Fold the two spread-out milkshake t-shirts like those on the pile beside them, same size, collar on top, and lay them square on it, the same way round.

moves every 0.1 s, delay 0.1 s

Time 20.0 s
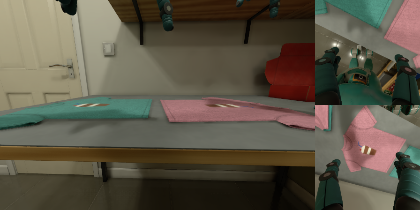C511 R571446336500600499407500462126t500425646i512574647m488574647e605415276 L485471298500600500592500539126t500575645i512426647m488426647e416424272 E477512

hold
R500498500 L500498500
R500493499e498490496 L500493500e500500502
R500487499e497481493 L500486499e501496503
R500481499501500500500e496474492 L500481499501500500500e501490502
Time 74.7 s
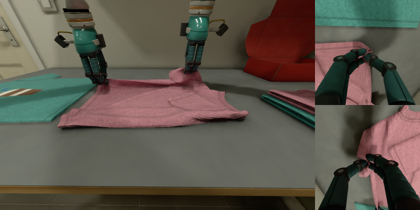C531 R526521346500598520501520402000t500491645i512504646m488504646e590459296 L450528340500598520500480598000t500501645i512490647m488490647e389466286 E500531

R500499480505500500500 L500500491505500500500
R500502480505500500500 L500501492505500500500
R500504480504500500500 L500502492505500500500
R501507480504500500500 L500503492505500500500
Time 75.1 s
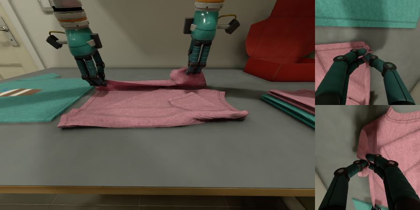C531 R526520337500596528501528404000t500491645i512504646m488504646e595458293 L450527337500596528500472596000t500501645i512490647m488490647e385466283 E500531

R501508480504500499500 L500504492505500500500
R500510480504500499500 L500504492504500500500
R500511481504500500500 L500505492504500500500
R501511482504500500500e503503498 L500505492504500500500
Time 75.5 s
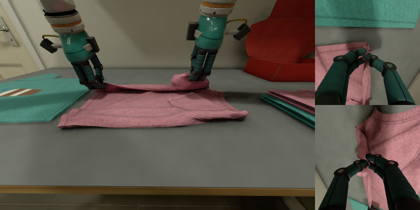C531 R526523328501594534501534406000t500491645i512504646m488504646e598459292 L450529333500594535500465594000t500501645i512490647m488490647e383467281 E500531

R501511483504500500500 L500504492504500499500
R500511484503500500500 L500504494503500499500
R500511486502500500500 L500504495502500500500
R500510489 L500504496
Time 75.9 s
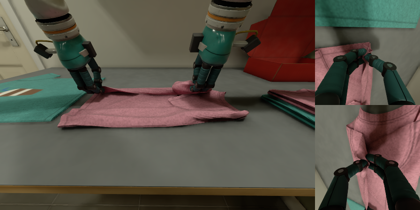C531 R526528321500592540501540408000t500491645i512504646m488504646e600461291 L450530330501592540499460592000t500501645i512490647m488490647e381468279 E500531

R500509491501500500500 L500504497501500500500
R500507493 L500503498501500500500
R500505496501500500500 L500502498501500500500
R500503498
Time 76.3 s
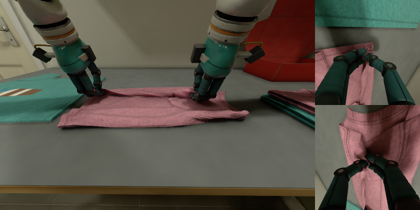C531 R526532317500591541501541409000t500491645i512504646m488504646e600464291 L450532329501591542499458591000t500501645i512490647m488490647e381469279 E500531

hold
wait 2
Rt500523486i500484491m500482490 Lt500479486i500519491m500520491
Rt500508494i500498496m500496496 Lt500496494i500506496m500507496
Rt500490499i500514500m500513500 Lt500516499i500492499m500492499
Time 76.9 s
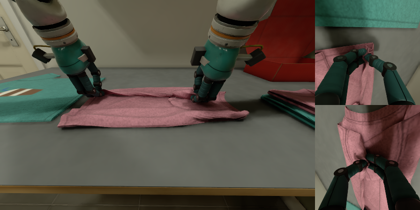C531 R526532316500591542501542409000t500491645i512504646m488504646e600465291 L450532329501591542499458591000t500501645i512490647m488490647e380470278 E500531

Rt500484501i500519501m500519501 Lt500522500i500486500m500486500
Rt500481502i500521502m500521501 Lt500524502i500484502m500483501
Rt500489501i500512501m500513500 Lt500514501i500490501m500489501
Rt500496500i500504500m500505500 Lt500505500i500496500m500496500
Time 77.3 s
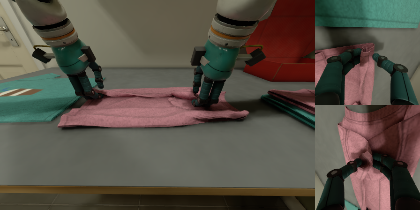C531 R526532316500591542501542409029t500476646i512522647m488522647e600465291 L450532329501591542499458591028t500523645i512478647m488478647e380470278 E500531

hold
Rt500501500 Lt500499500
hold
hold
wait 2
